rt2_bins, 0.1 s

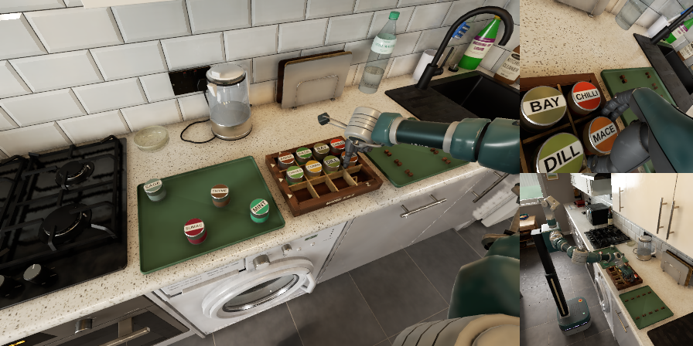R 539 -488 964, -2 -2 -100, 63 -78 0, 58, tips 15 9 125, 24 83 126, 7 83 125, -10 43 57, -22 40 53. Base. Head -20 49. Camera 127 -33 1506, 62 -22 -75, -34 -94 0

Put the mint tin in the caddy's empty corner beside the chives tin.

0 128 128 128 128 128 128 90 128 128 128 128 128 128 128 128 128 128 126 130 129 127 131 128 128 128 128 128
